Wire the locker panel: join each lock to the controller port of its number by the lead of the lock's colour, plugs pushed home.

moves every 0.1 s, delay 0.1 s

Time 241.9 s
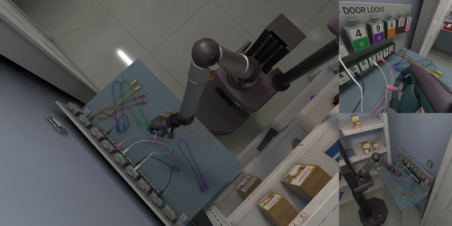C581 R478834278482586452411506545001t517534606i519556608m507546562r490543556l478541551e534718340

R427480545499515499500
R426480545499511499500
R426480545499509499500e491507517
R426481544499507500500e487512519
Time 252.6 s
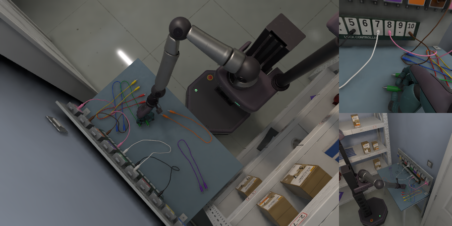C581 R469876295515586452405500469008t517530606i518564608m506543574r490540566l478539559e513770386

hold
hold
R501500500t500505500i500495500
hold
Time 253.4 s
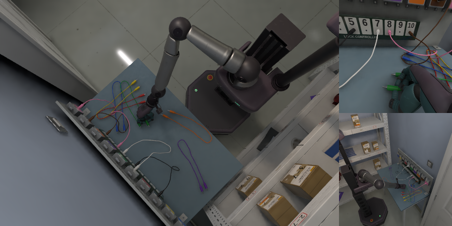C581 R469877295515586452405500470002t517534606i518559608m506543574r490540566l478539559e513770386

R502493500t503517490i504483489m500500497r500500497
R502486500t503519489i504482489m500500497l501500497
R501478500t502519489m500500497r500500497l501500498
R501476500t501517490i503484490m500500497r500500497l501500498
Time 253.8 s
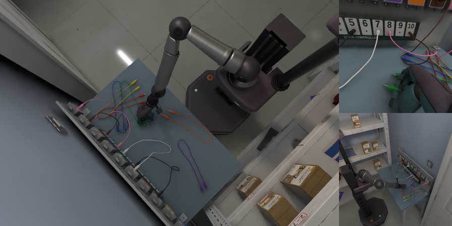C581 R469875295515586452405500470000t518535606i519557607m506543571r490540563l479539557e514767386

R501481500t501513493i503488493m500500497l500500498
Rt500508496i501492496m500500497r500500497l500500498
Rm500500497l500500498
Rm500500497r500501497l500501498
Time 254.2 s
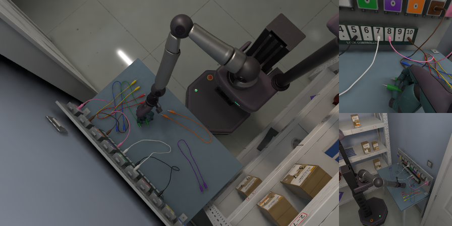C581 R469869295515586452405500470000t518535606i519557607m506543567r490540560l479540554e515763385

Rt501509495m500500497l500501498
hold
R500496502499501500500m500501498r500501498l500501498
R494485509495507502500t501510495i502491495
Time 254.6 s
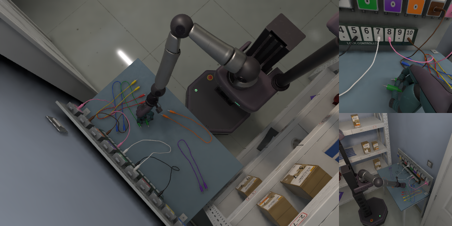C581 R469869295515586452405500470000t518535606i519557607m506544564r490541557l478541552e515762385

R487470518490514505500m500501499r500501499l500501499
R479452529484522509500t501511494r500502499
R472438537479527513500e543521563
R467429542477531517500e548528565
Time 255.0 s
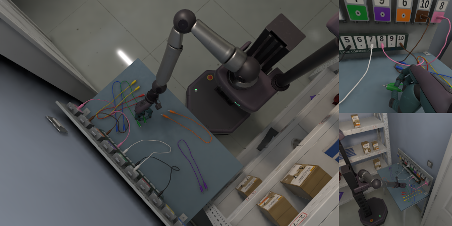C581 R464860300503581442402492485001t518535606i519557607m506545563r490543556l478542551e523764398

R465424545477532520500t501513493i502488493
R464421546479532523500t501515492i502487492
R464420545481531524500t502517490i503485491
R467416541485529521500t502518488i503484489
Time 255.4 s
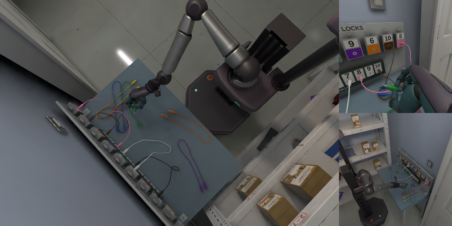C581 R451836313466563430406473521001t518535606i519557607m506545563r490543555l478542551e536773413

R472411535489526515500t502519488i503483488e514479506
R480405524492522505500e511440491
R487401514495519495500e516408477
R493399507496516488500
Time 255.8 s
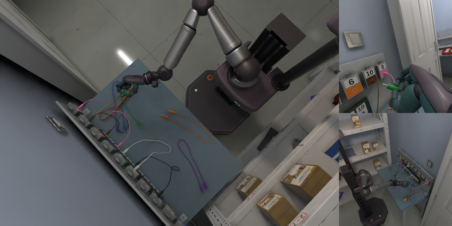C581 R441809325440548436420465549000t518535606i519557607m506545563r490543555l478542551e540760413

R496400502497514484500
R498406500496512484500e547390440
R499412499496510485500e549408438
R500416498495509486500e544433448
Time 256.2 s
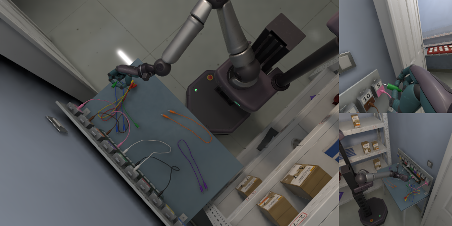C581 R439779327439556444424479562000t518535606i519557607m506545563r490543555l478542551e552725397

R500415498495509487500e535454460
R500413497494509487500e521474474
R502409496495507488500
R504405492496505489500
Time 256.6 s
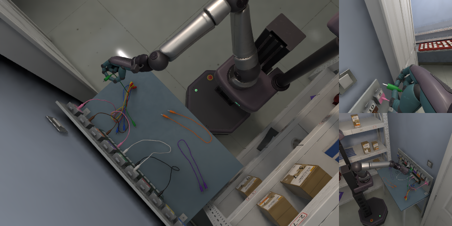C581 R438753327441561448429492570000t518535606i519557607m506545563r490543555l478542551e561714386

R510402484497502492500
R515400475
R521401467
R525405461
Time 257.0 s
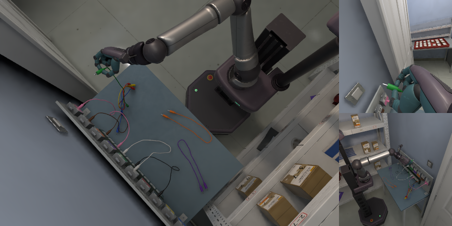C581 R440723322444564448431500573000t518535606i519557607m506545563r490543555l478542551e559711380

R528426457
R529453454
R532478450
R535493444
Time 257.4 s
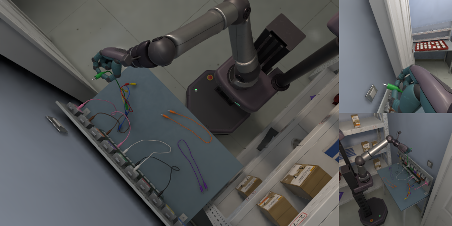C581 R448702309445564447431500572000t518535606i519557607m506545563r490543555l478542551e558708369

R541500434
R546503425t503517489i503483489
R550504418t502513492i502487492m500501499
R552505414t501509495i501491495r499500499l500501499
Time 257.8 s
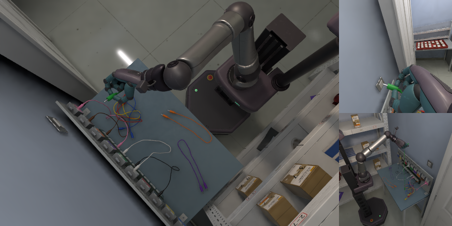C581 R460701288444564447431500573000t518535606i519557607m506545563r490543555l478542551e560704359

R552505413499498501500t501508496i501492496
R552504413498496502500
R551504413497494503500m500500501r500500501l501499501
R551504413495492504500
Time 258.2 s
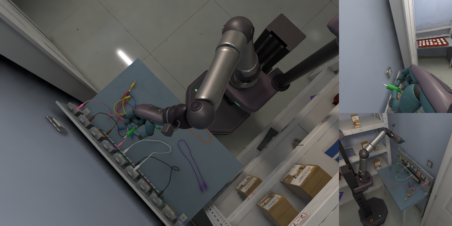C581 R476703261445563446430500571001t519535606i519557608m506546562r490543555l478543550e556705345

R551505412494491505500t501510495i502491495
R551505413494490505500
R549505418494490505500
R546505425494490505500t501511494i502490494
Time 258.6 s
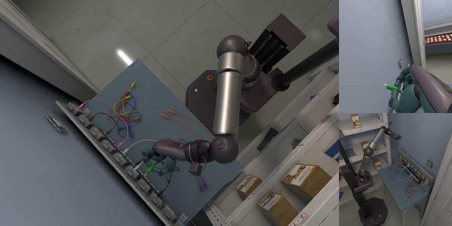C581 R491704234447557438424500565001t519535606i519557608m506546563r490543556l478542551e552708329

R543506438493490505500i502489493
R540509452493490505500t501513493i502488492
R539526466494491504500
R539549476496493503500t502510495i499491495
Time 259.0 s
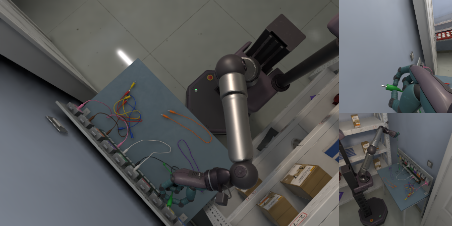C581 R504707213451550429418500557001t518535606i519556607m506546563r490543556l478542551e552710320

R540570484498495501500t501508496i501493496
R540581490501497499500e494505495
R536582501504499497500t501509495i501491495
R532579512507500495500t501511494i502490494
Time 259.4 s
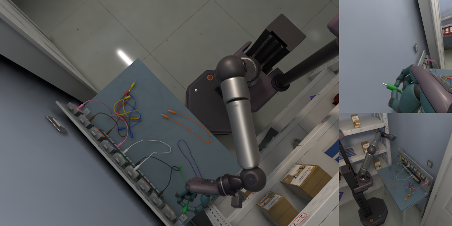C581 R517727207454548425415500552001t519535606i519557607m506546563r490543556l478542551e552711319

R526575527509500494500t501513493i502488493
R521572539509500494500t501515491i503486491
R517572549510500494500t501517490i502484489
R516573555510501493500t502519489i500482488e499494522
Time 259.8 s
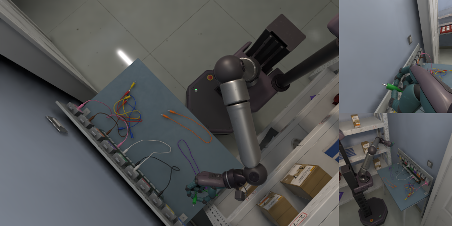C581 R525751215457557430415500552001t518535606i521556608m506546563r490543556l478542551e551710323

R510576557511504493500i503483488e495498516
R504578557512507493500
R493579555513509492500t503518489
R483579554513511492500
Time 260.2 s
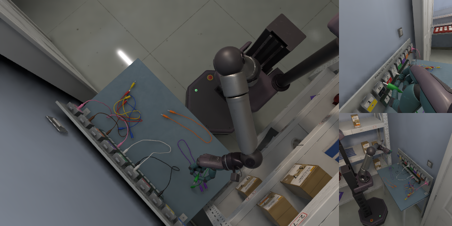C581 R528775232458567438417499556001t518536606i519557608m506546563r490543556l478542551e549710327

R475579552513512491500
R469579551513513491500e467523492
R466579550513513491500e462528491
R464579549512512491500t501517490i504484489e460532491
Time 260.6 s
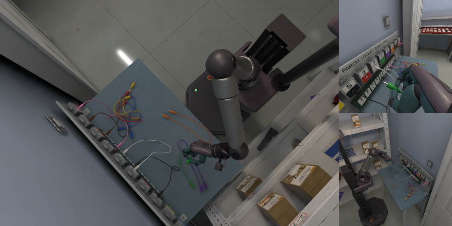C581 R520800248458578454424499566001t519536606i519556607m506546563r490543556l478542551e540716325

R462580545511512491500e459537490
R459581538510511491500t501518490i504483488e458543488
R454579517508509493500e458552480
R448573492506506495500e462559472
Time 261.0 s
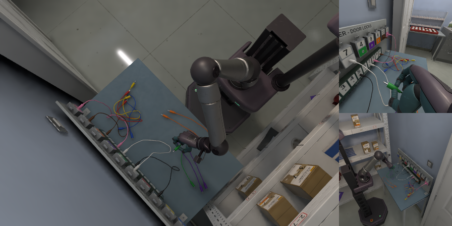C581 R508826261461587468433497574000t519536606i519557608m506546563r490543556l478542551e527728321

R442562467e469561465
R437550450e477560463
R436539443
R437533442
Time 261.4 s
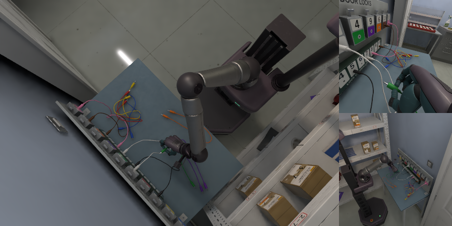C581 R490845252463589474436496577000t519536606i519557608m506546563r490543556l478542551e519747311

R447529450t501519488i504482488
R459526461
R474519475
hold
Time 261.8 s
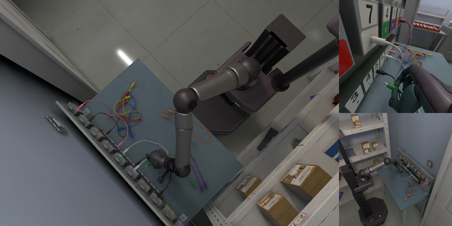C581 R474855237463589474436496577000t519536606i519557608m506546563r490543556l478542551e518761301

R494503494
hold
hold
hold
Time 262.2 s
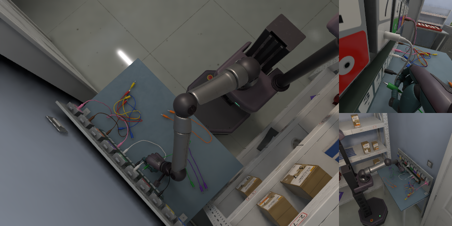C581 R472857235463589474436496577000t519536606i519557608m506546563r490543556l478542551e518762300

hold
hold
hold
R499500501500497499500
R498502500501493498500t502521487i505480486
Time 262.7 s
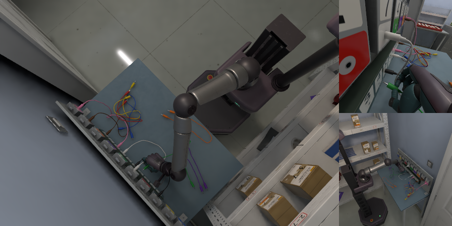C581 R472857235463589473435496576000t519536606i519557608m506546563r490543556l478542551e518762300

R497503500502490498500t502522486i505479485
R497503499502490498500
R498502500t501518489i504482488r500500499
R499501500501496499500t501514492i503486491m500500499r500501498l500501499
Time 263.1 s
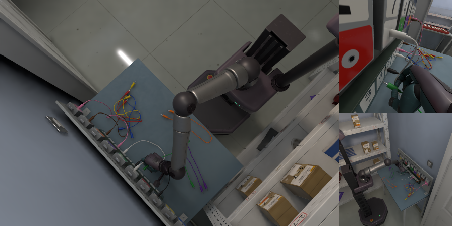C581 R471858234468590472428496570000t519536606i518557608m506546563r490543556l478542551e517762302

Rt500510495i502489494r500501499
R500500501500499500500
hold
hold
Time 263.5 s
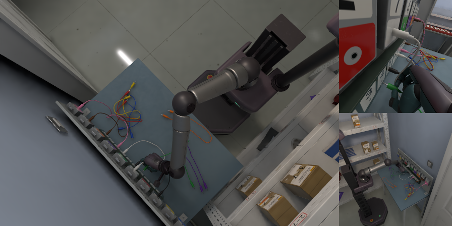C581 R471858234469591472427496568001t518536606i518557608m506546562r490544555l478543550e517762302

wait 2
R500499501
hold
R499497500
R497496499500499500500
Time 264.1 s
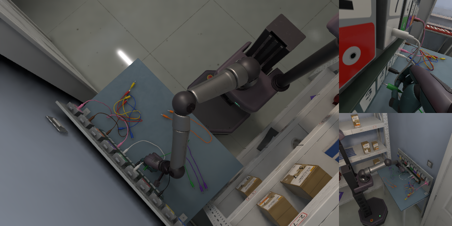C581 R471858234469591471427496568001t518535606i518557608m506546562r490544555l478543550e517762302

R496496498
R496498498
R497498499
R499499499
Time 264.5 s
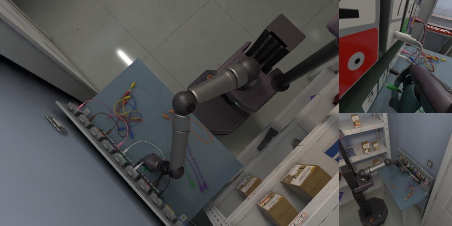C581 R470858233469591471427496568001t518535606i518557608m506546562r490544555l478543550e517762302

R500497499
R501496499
R501495498
R500495498t501512494i503488493m500499501r500499501l500499501
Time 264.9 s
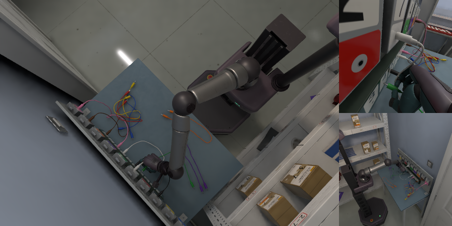C581 R470857233469591471427496568001t518536606i518557608m506546562r490544555l478543550e517762302

R499496497t501514492i503486491
R498497496t502517490i504484489
R498497496t502519489i504482488l501500500
Rt502520487i504480486
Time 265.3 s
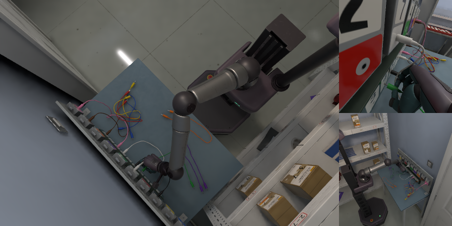C581 R469856232469591472427496568000t518536606i518557609m506545563r490543556l478542551e517762302

Rt502522485i505478484
hold
Rt503522485i505477483
hold
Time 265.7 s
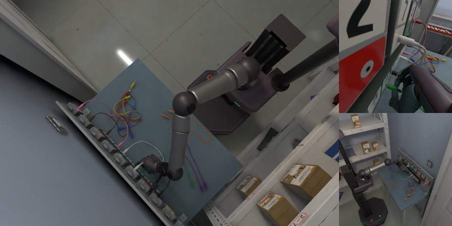C581 R469856232469591472427496568000t518536606i518557609m506545563r490543556l478542551e517762302

hold
hold
hold
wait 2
R500499499t504527479i507473477
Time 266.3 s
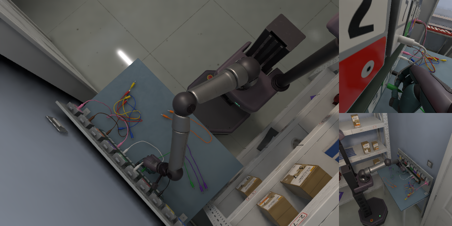C581 R469856232469591472427496568000t518536606i518557609m506545563r490543556l478542551e517762301

R499498497t504528478i507472476
R497498495t504529477
R496497493i507471475
R494497491
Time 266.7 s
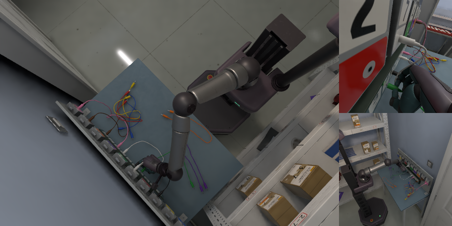C581 R468856231469591472427496568000t517538606i518559609m506545563r490543556l478542551e517762301

R493497490
R493497489
hold
hold
